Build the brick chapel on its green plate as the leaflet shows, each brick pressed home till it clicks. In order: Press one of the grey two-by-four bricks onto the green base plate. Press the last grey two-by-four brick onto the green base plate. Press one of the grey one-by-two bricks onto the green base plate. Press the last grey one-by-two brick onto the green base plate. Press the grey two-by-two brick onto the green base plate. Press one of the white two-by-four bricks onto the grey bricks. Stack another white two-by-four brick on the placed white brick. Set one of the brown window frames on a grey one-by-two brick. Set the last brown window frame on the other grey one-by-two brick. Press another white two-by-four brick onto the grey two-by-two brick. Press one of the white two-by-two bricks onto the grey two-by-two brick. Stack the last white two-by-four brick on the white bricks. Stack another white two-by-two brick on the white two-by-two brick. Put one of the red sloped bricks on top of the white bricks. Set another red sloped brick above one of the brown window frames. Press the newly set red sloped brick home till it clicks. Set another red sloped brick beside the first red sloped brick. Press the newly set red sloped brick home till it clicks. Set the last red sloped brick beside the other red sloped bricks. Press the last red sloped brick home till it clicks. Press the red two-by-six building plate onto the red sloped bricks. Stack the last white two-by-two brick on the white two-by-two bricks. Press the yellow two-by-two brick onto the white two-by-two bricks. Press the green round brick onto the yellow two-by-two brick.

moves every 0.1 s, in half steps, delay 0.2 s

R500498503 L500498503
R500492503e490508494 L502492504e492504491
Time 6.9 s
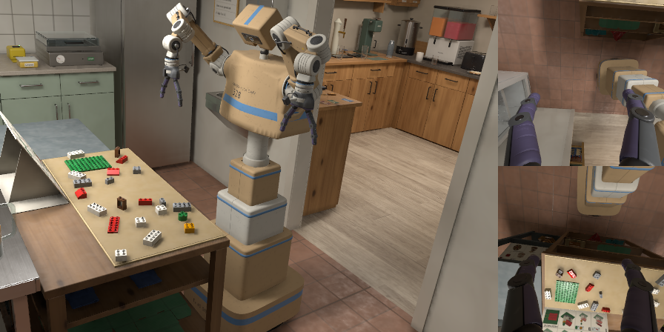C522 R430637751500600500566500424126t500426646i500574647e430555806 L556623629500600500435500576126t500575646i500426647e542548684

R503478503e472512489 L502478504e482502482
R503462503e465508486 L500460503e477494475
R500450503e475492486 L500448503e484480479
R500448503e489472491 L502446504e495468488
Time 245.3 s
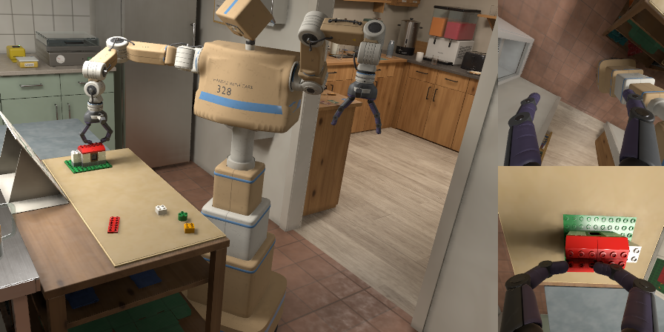C522 R359681714499600499419499442034t500474630i500525631e372591762 L602610623500600500407500536126t500575646i500426647e562540659

R502498501
hold
Rt500506497i500489496
Rt500502499i500496499
Rt500499500i500501500
Rt500497500i500504500
Rt500495500i500506500
Rt500493500i500507500
Rt500495500
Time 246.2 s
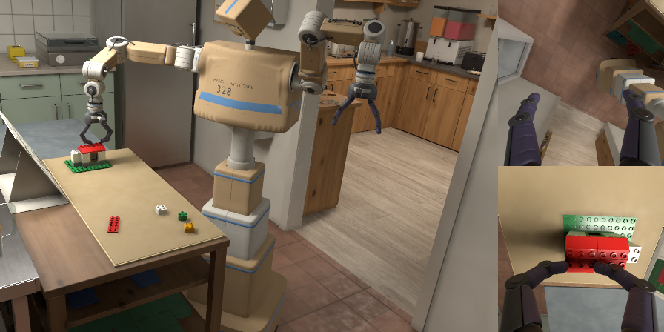C522 R359681714499600499419499442036t500473630i500526631e372591762 L602610623500600500407500536126t500575646i500426647e562540659

Rt500498500
R501494503i500503499
R497486510
R496480521i500501500
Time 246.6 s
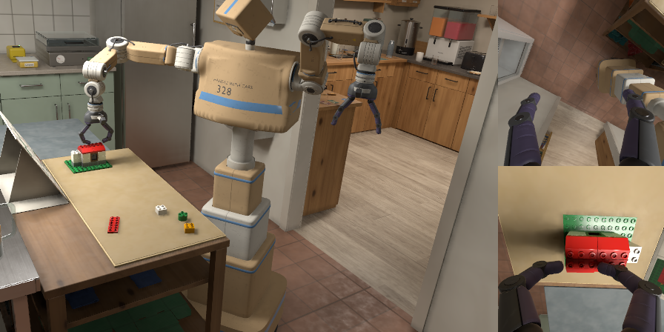C522 R359681714499600499419499442048t500467630i500531631e372591762 L602610623500600500407500536126t500575646i500426647e562540659

R519486537i500499500
R543496547
R539506534
R520512510
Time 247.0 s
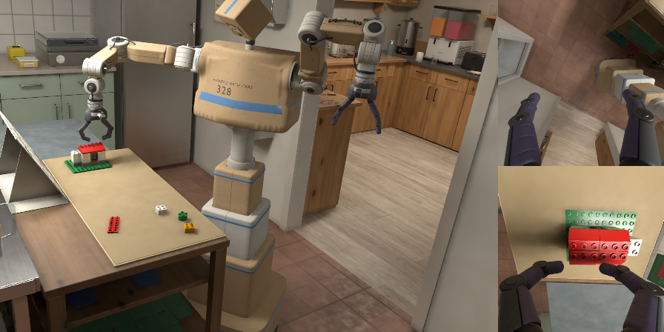C522 R360679718499600499419499442049t500468630i500533630e372591767 L602610623500600500407500536126t500575646i500426647e562540659

R507514499
R503512499
R502508501
R503510504
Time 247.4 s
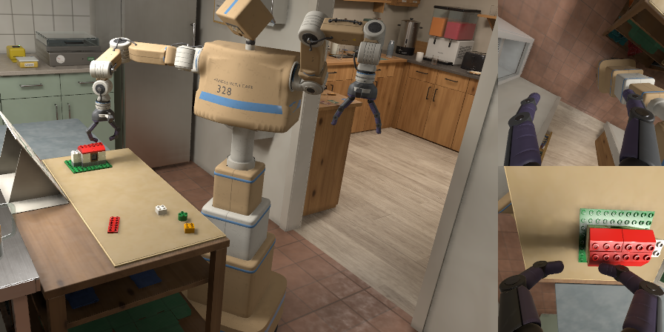C522 R365682722499600499419499442048t500468630i500532630e373593771 L602610623500600500407500536126t500575646i500426647e562540659

R503512504i500501502
R503514504i500502503
R501514503i500503504
R503516504i500504506
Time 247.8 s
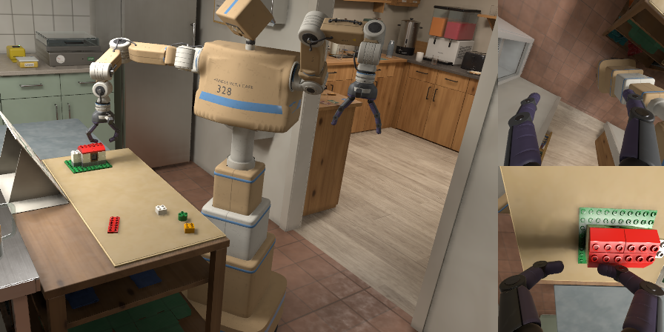C522 R364683722499600499418498442046t500468630i500530628e373593771 L602610623500600500407500536126t500575646i500426647e562540659

R504514502i500505507
Ri500506508
hold
Ri500508509
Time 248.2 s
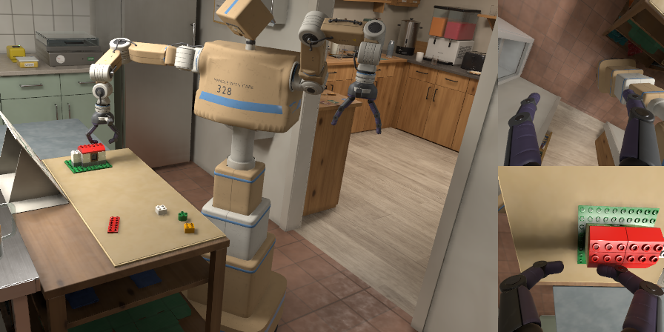C522 R364685723498600498418497443045t500468630i500529626e373593771 L602610623500600500407500536126t500575646i500426647e562540658

R506508501t500504500i500500507
R507500499i500498505
R508490497i500497504
R510478498t500505500i500497502
R507466495503494499500t500505500i500496501
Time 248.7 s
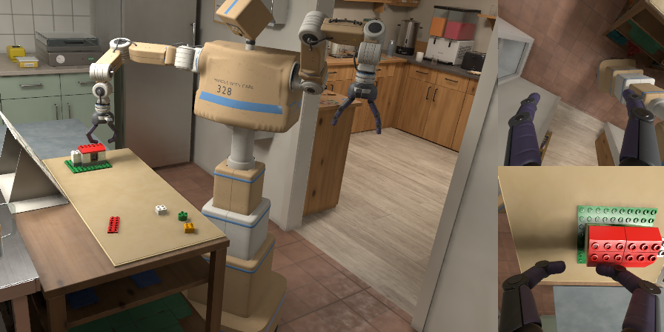C522 R364684722498600498418497443040t500471630i500528629e373593771 L602610623500600500407500536126t500575646i500426647e562540658

R498462483503474499500i500496500
R488468467501450498500t500499500i500498500
R483478455500432500500t500501499i500494498
R484486453500422500500t500499500i500498500e497480444
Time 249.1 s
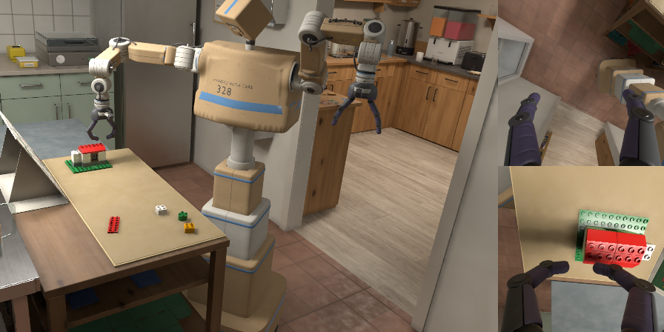C522 R364678719499600499426499433031t500476630i500524630e373592770 L602610623500600500407500536126t500575646i500426647e562540659

R485490456500418500500t500504499i500493498e498480443
R486490459500420500500t500501501i500502501e500484448
R486494461500418500500e501488451
R486494461499418502500e504488450
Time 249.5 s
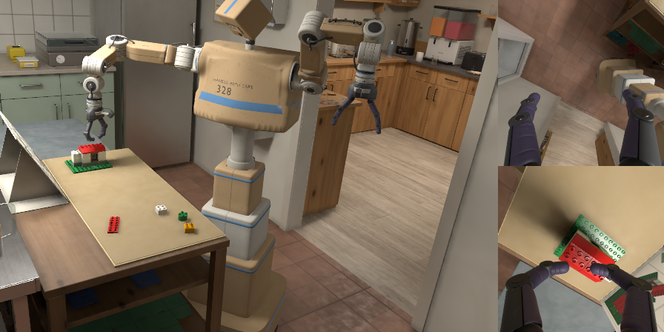C522 R360676710500600499472499404026t500476629i500519629e372588760 L602610623500600500407500536126t500575646i500426647e562540659

R486494461499418502500
R486496461499418502500
R486498461500418500500
R486500461500420500500
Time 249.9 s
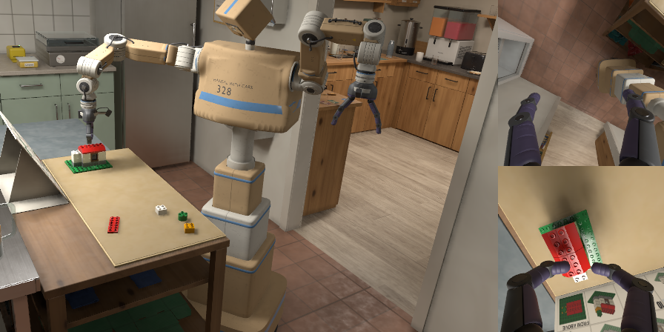C522 R356676701501600499530499405029t500476630i500523630e372586750 L602610623500600500407500536126t500575646i500426647e562540659

R486502459499420502500
R486508461499422502500
R487514464499428502500
R491520470499440502500e517524450
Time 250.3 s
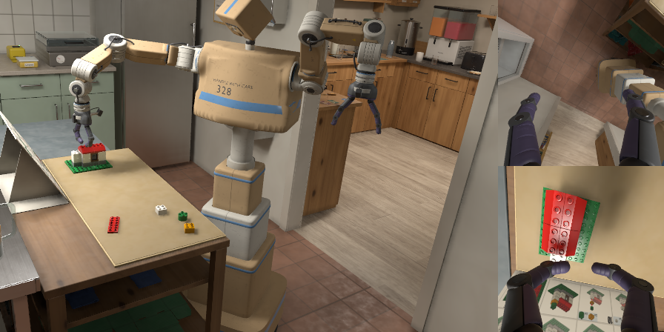C522 R353677693501600500577499436029t500476630i500523630e374585739 L602610623500600500407500536126t500575646i500426647e562540659

R494524481499456502500
R499522493499472502500
R501512498499484502500
hold
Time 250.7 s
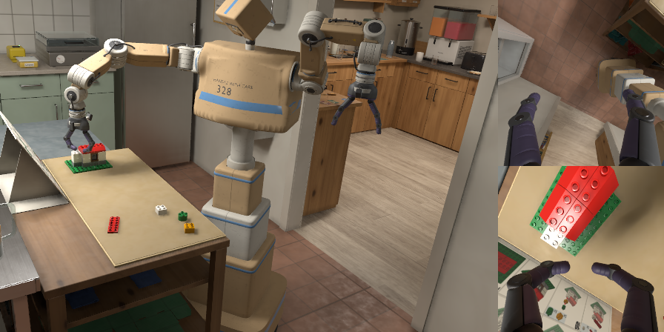C522 R351682687501600500595499470029t500476630i500523630e377589730 L602610623500600500407500536126t500575646i500426647e562540659

hold
hold
B502503505
B507511519
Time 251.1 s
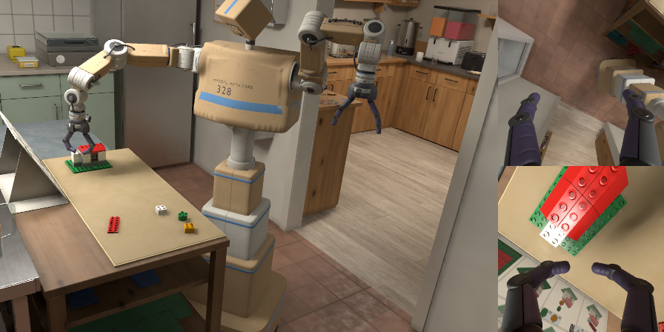C522 R351683687500600500597500474029t500476630i500523630e378590729 L602610623500600500407500536126t500575646i500426647e562540659

B514522537
B519531552
B522535558
B521533555
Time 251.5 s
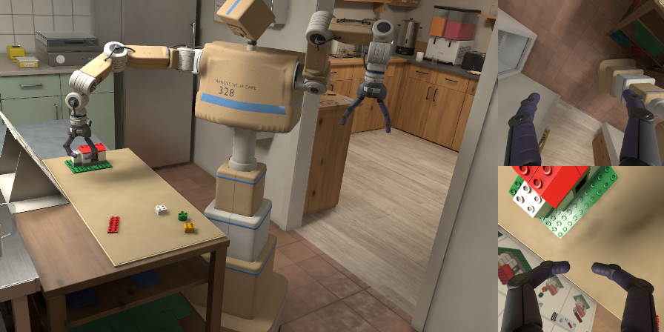C522 R358683670501600500598499481030t500476630i500523630e381589718 L613609624500600500404500529126t500575646i500426647e570540657

B517525543
B509514525
B506507515
R492500509 B512508521
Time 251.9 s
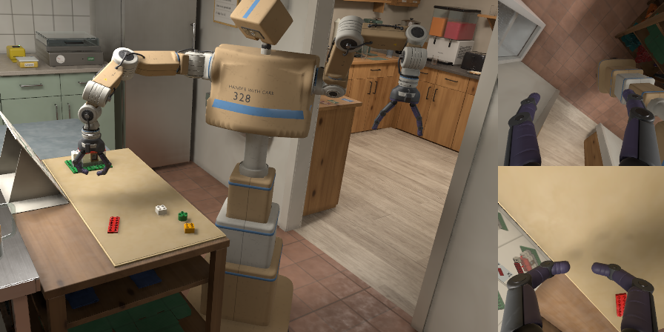C522 R380682637500600500600500495030t500476630i500523630e395589687 L639611627499600500401499516126t500575646i500426647e590540655

B522513535
B529518548
B532520553
B531519552
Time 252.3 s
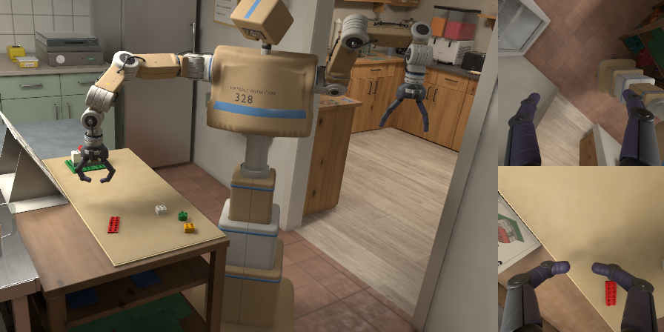C522 R388683621501600500600499503030t500476630i500523630e401590672 L646609631500600500400500508126t500575646i500426647e597540653

B525516543
B516510527
hold
hold
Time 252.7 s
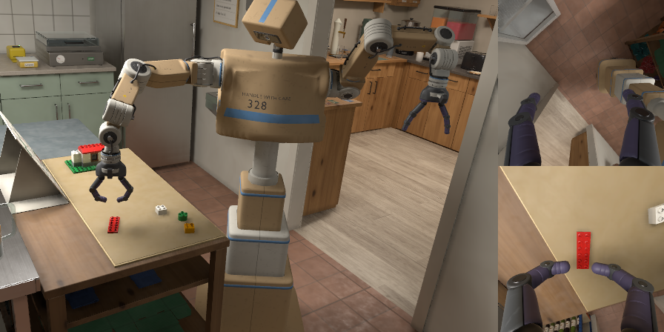C522 R410683590500600500599500516030t500476630i500523630e415589642 L665610634500600500400500495126t500575646i500426647e612540651

hold
hold
hold
hold
